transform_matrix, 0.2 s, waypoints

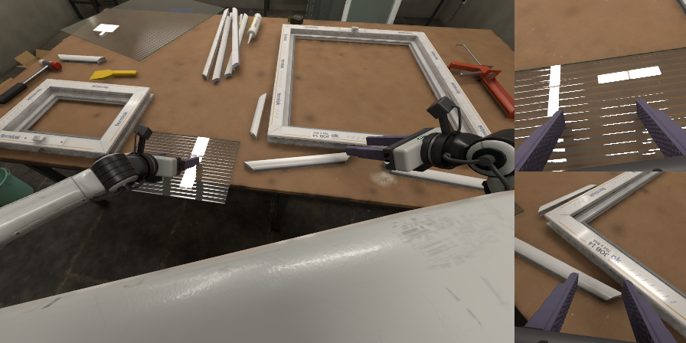R 406 -369 125, 69 18 -71, 25 -97 0, 64. L 557 151 21, 62 -24 -75, -35 -94 0, 104. Base. Head -13 58. Camera 136 -16 544, 51 -12 -85, -22 -97 0
right matrix: 0.682 0.254 0.686 0.406 0.180 -0.967 0.179 -0.369 0.709 0.002 -0.706 0.125; gripper: 0.064
left matrix: 0.699 -0.354 0.621 0.557 -0.265 -0.935 -0.235 0.151 0.664 0.000 -0.748 0.021; gripper: 0.104
base: 0.000 0.000 0.000
head: -0.224 1.018

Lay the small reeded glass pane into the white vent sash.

right matrix: 0.683 0.254 0.685 0.406 0.181 -0.967 0.178 -0.369 0.708 0.002 -0.706 0.126
left matrix: 0.717 -0.354 0.600 0.551 -0.263 -0.935 -0.237 0.155 0.645 0.012 -0.764 0.053; gripper: 0.101
